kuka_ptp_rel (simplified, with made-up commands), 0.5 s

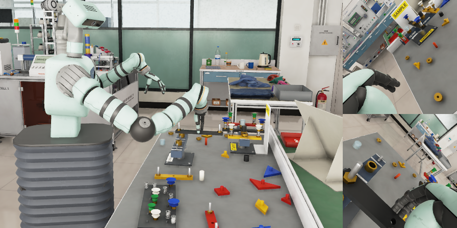R joints 53 32 -26 86 96 -95 2, 549 -104 959, 1 0 -100, 40 92 1, 22, tips 12 22 104, 21 56 105, 6 57 105. L joints 5 64 25 123 102 -105 45, 400 412 1038, 0 0 -100, -98 17 0, 81, tips 13 10 103, 18 -89 104, 3 -90 105. Torso joints 273. Base. Camera 231 -1566 1382, 13 96 -23, 99 -13 1

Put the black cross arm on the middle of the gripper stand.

R: PTP_REL {A1 -2.20, A2 -4.38, A3 -6.77, A4 10.26, A5 -4.58, A6 1.18, A7 6.45}
R: GRIP(7.6)
R: SET_thumb({thumb_x 1.4, thumb_y 0.5, thumb_z 0.0})
L: PTP_REL {A1 0.08, A2 0.03, A3 -0.11, A4 -0.03, A5 -0.03, A6 0.01, A7 0.04}
